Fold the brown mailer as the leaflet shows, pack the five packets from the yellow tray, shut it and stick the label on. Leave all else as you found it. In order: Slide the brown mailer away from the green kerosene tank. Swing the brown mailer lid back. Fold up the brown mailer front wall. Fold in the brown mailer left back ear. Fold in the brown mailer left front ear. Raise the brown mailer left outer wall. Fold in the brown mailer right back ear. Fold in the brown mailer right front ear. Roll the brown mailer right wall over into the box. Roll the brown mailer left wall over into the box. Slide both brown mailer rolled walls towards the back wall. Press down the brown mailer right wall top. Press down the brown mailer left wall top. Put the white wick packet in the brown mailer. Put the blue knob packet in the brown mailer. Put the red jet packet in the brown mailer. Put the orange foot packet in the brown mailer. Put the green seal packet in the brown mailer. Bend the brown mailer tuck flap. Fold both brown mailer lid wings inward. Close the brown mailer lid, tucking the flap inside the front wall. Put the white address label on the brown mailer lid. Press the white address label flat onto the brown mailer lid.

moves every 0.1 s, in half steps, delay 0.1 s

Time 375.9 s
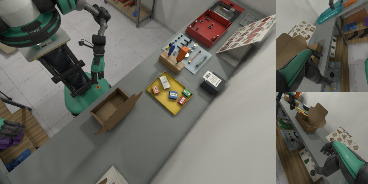C567 R352679277525597494594474479053t515513624i521581625m504581625r488581622l473583610e280667350 L445686358499600492516508598094t515508624i523398625m506400626r489458588l478454593e444664465

Li500499500m500498500
Lr500499496l500499494
R500494500 L500494500e509486505
R500480500e496478499 L500480500r500500498e521460509
R500462500e491458498 L500462500r500500499e527434511
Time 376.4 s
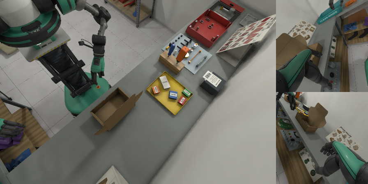C567 R352678277525597495594474479053t515513624i521581625m504581625r488581622l473583610e280666350 L445686358499600492517508598096t515513623i523395625m506394625r490460567l478461560e445664465

R500452500e491448498 L502452501e527422511
R500450500e491448498 L502450501e523422510
R500458500e493450499 L500458500e518428509
R502472501e493458502 L498472499e517440508
Re496478502 Le515460507
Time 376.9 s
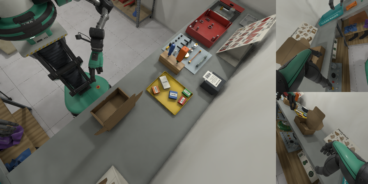C567 R352666277525597494594474479053t515513624i521581625m504581625r488581622l473583610e278654349 L445674358499600491516509598096t515513623i523396625m506394625r490460566l478461559e452645467

R500500500
hold
hold
hold
hold
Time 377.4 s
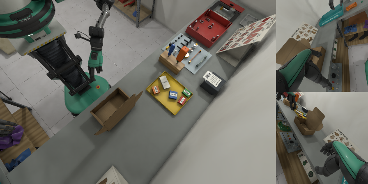C567 R353665277525597494594474479053t515513624i521581625m504581625r488581622l473583610e278651350 L445673358499600492516509598096t515513623i523396625m506394625r490460566l478461559e454640468

B505505498
B513514494
B522524489
L514504501500500503500 B530532486
B537538483
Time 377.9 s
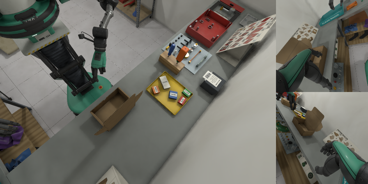C567 R360665277526596494593474476053t515513624i521581625m504581625r488581622l473583610e288651352 L455673355499600491519509598096t515513623i523396625m506394625r490460566l478461559e468640465

B540542482
B541543481
B541542481
B537539482
B531533485
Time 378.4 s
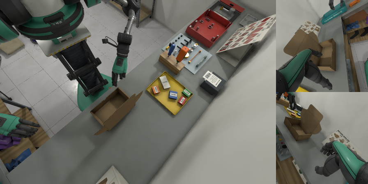C567 R381665276525597492592474470053t515513624i521581625m504581625r488581622l473583610e310651355 L481673348498600492525509596096t515513623i523396625m506394625r490460566l478461559e496640458

B524525489
B515516494
hold
hold
hold
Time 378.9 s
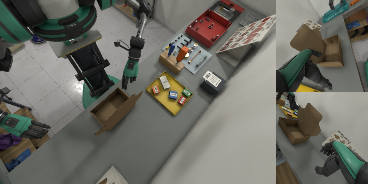C567 R391665275524597492591475468053t515513624i521581625m504581625r488581622l473583610e324651356 L492673345497600492528509596096t515513623i523396625m506394625r490460566l478461559e513640453

hold
hold
hold
Le514482501
Le533456500
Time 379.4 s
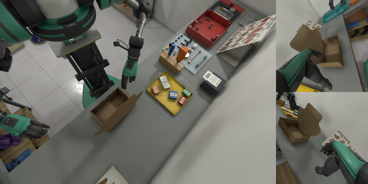C567 R391665275524597492591474468053t515513624i521581625m504581625r488581622l473583610e324651356 L492673345497600492528509596096t515513623i523396625m506394625r490460566l478461559e514639453

Le541442499
Le538442497
L500500500e532446495
L500500500e528450494
Le523454493
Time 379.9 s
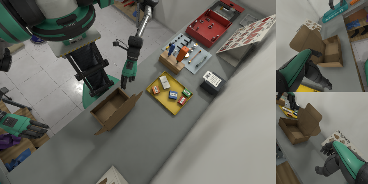C567 R390665275524597491591474468053t515513624i521581625m504581625r488581622l473583610e324651356 L491673345498600492528509596096t515513623i523396625m506394625r490460566l478461559e522627453

Le519460495
Le516462492
L500500500
hold
hold
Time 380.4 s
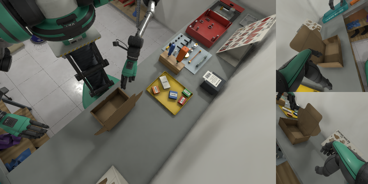C567 R390665275524597491591474468053t515513624i521581625m504581625r488581622l473583610e324651356 L491673345498600491528509596096t515513623i523396625m506394625r490460566l478461559e527617451

hold
L517504508502476501500t500498501i500502501m500502500
L534510514502452501500t500492502i500508501m500508500
L542512518502442501500t500489501i500512500m500512500
L542512518502442501500t500488501i500511500m500512500
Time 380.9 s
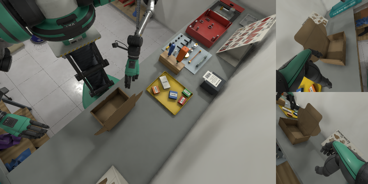C567 R390665275524597492591474468053t515513624i521581625m504581625r488581622l473583610e324651356 L497675347499600492501508600088t515505625i523404626m506401625r490460566l478461559e526616455

L540510517502440501500t500489500i500508499m500511500
L540512517503440502500t500490501i500503501m500505500r500500499l501500499e498504503
L540512517503442502500t500499500i500501500r500500499l501500500
L542512518502442501500t500498500i500502500m500502500
L542512518503442500500t500485499i500510499m500509499r500500498l500500499
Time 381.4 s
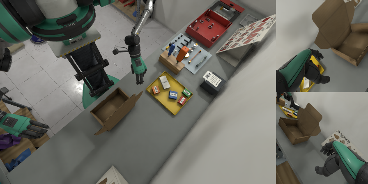C567 R390665275524597492591474468053t515513624i521581625m504581625r488581622l473583610e324651356 L507678352500600494454506589069t515495625i523411626m506410625r490460566l479461559e525617456

L546512516504442501500t500501499i501500500m500501500r500500501l500500501
L553516514503442502500t500503499i500498500r500500501
L563522514503440502500i500495500l500500501
L576526514504440501500t500503500
L585528511504442501500
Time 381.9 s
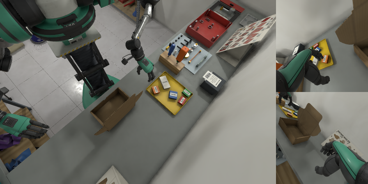C567 R390665275524597491591474468053t515513624i521581625m504581625r488581622l473583610e324651356 L521682356501600496415503553067t515494624i523412625m506412625r490460566l479461560e524623453

L591530511503444502500
L594532510502442501500e499522469
L594532510503442500500
L594530510503442500500
L594530510503442502500
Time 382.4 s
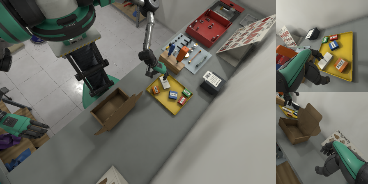C567 R390665275524597491591474468053t515513624i521581625m504581625r488581622l473583610e324651356 L546691359500600499400500502068t515495624i524412625m506412625r490460566l479461560e523629446

L587528510503446502500
L553518507502466501500
hold
hold
hold
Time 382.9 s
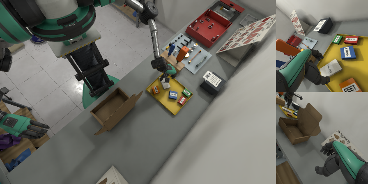C567 R390665275524597492591474468053t515513624i521581625m504581625r488581622l473583610e324651356 L560695361499600500404499471068t515495624i524412625m506412625r490460566l479461560e521634437

L500518500
L503536500
L503542500500498500500
L503540500
L500538500
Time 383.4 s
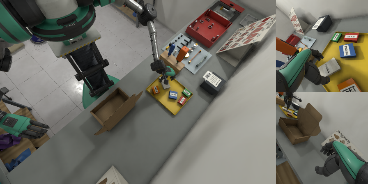C567 R390665275524597492591474468053t515513624i521581625m504581625r488581622l473583610e324651356 L561702361499600500404499470068t515495624i524412625m506412625r490460566l479461560e520636436

L499534502
L500534500
L500532500e496504492
L500520500
hold
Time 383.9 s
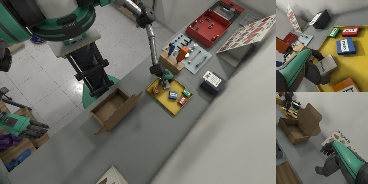C567 R390665275524597491591474468053t515513624i521581625m504581625r488581622l473583610e324651356 L561711361499600500404499470068t515495624i524412625m506412625r490460566l479461560e518639434

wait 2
Lt500497500i500503500m500503501
Lt500494500i500505500m500505501
Li500505500
Lt500495500i500505500m500505500
Lt500496500i500505500m500505500
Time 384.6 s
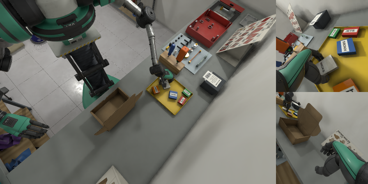C567 R390665275524597491591474468053t515513624i521581625m504581625r488581622l473583610e324651356 L561711361500600500405500470060t515490624i523416625m506414625r490460566l479461560e518639434

Lt500496500i500505500m500505500
Lt500496500i500505500m500505500
Lt500496500i500505500m500505500
Lt500496500i500505500m500505500
Lt500501500i501500500m500505500
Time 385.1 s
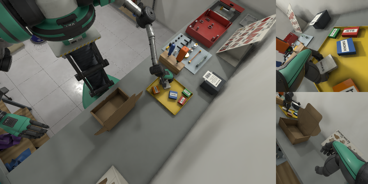C567 R390665275524597491591474468053t515513624i521581625m504581625r488581622l473583610e324651356 L561711361500600500404500470049t515485624i524422625m506420625r490460566l479461560e518639434

Lm500504500
Lt500497500i500502500m500501500
Lt500490499i499505500m500502500r500500498l500500498
Lt501484498i499507499m500504499r500500497l501500497
Lt501485498i499508499m500505499
Lt501485498i499510499m500507499r500500497l501499497
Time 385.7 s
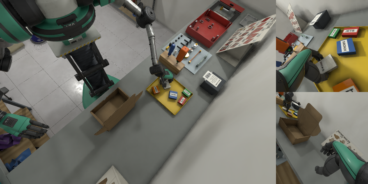C567 R390665275524597491591474468053t515513624i521581625m504581625r488581622l473583610e324651356 L561711361500600500405500470046t515483624i524423625m506422625r490460564l479461557e518639434

Lr500500497
Ll500500498
Lr500500497l500500498
hold
L497502500r500499497l500499498
L497492500
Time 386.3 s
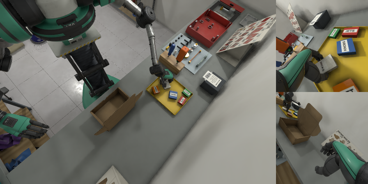C567 R390665275524597491591474468053t515513624i521581625m504581625r488581622l473583610e324651356 L561711361500600500405500470045t515483624i524423626m506423625r490460560l479460554e518639434

L497480500
L500462500m500507498r499499498l500499498
L500452500
L502466501
Lr500498499
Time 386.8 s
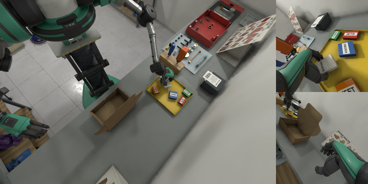C567 R390665275524597492591474468053t515513624i521581625m504581625r488581622l473583610e324651356 L561705361500600500404499470045t515483625i524424626m506423625r490458557l478459551e520637436

L500498500
hold
L498492499
L497454500
L490416500500504500500
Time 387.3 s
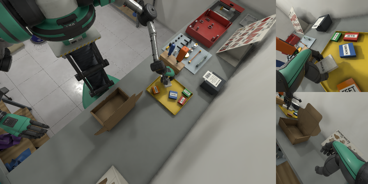C567 R390665275524597492591474468053t515513624i521581625m504581625r488581622l473583610e324651356 L560702361499600500404499470045t515483625i524424626m506423625r490457556l478458551e520636436

L462414496500514500500
L429434493500524500500
L406458490501532498500e505484522
L396474487500536500500
L392484486502536501500
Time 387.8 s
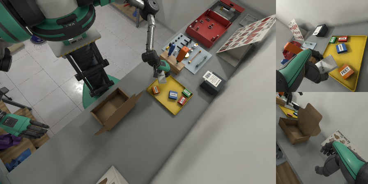C567 R390665275524597491591474468053t515513624i521581625m504581625r488581622l473583610e324651356 L545684359500600500401500489045t515483625i524424626m506423625r490457556l478458551e523631441

L391488483502536501500
L393488474502538501500
L398490465499538502500
L404492454499536502500e491524460
L408496442500536500500e489526443
